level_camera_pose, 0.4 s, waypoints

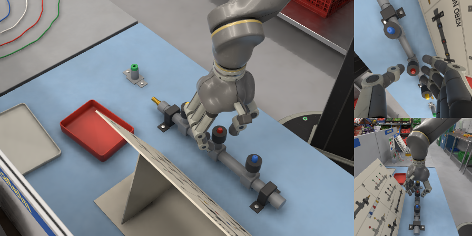R 113 762 624, 0 100 0, -97 0 -26, 42, tips 0 -34 176, 30 31 178, 0 32 178, -30 31 178. Camera 865, 2 76 65, 100 -3 0
R528691406500600500403500474042t500500500i500500500m500500500r500500500

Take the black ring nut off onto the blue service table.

R528691406500600500418500557043
